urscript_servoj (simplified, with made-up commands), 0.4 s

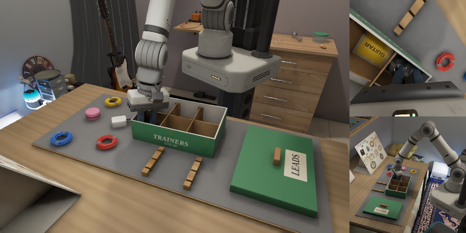R joints -21 39 113 -13 22 -40, 546 168 37, 13 -4 -99, 95 -28 14, 24. Torso joints 484. Camera 858 672 456, -54 -64 -54, -76 65 -1
servoj([-0.3720, 0.6829, 1.9681, -0.2325, 0.3919, -0.6964])
rq_move(200)
set_torso([0.484])

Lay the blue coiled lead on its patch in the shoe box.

servoj([-0.3580, 0.5594, 1.9522, -0.1641, 0.5243, -0.7870])
